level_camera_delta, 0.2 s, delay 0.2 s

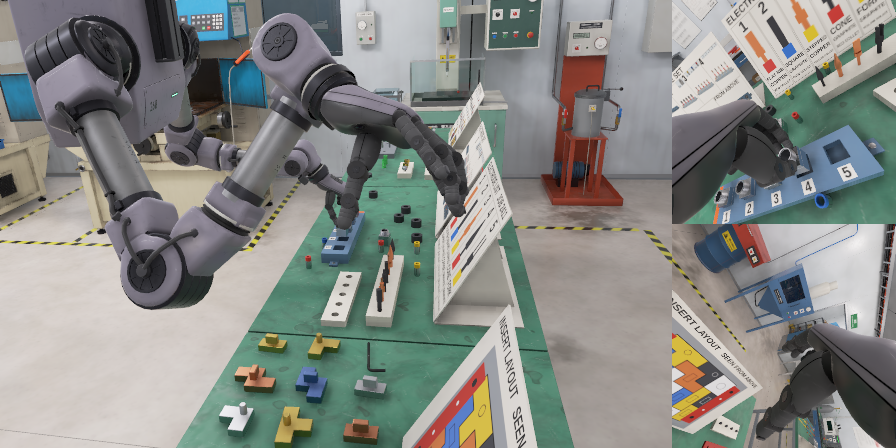R 53 197 513, 1 82 -58, 95 -19 -25, 96, tips 15 -12 123, 26 105 124, 5 106 125, -16 106 122, -40 102 103. L -16 576 1445, 0 100 0, -100 0 6, 15, tips 15 -31 124, 22 -60 126, 5 -62 125, -12 -43 55, -28 -40 51. Base. Camera 666, -2 38 93, 100 6 0

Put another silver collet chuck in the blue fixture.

R500500500 L501510500503496496485t503481494i499512496m500508497r500500500l500501501
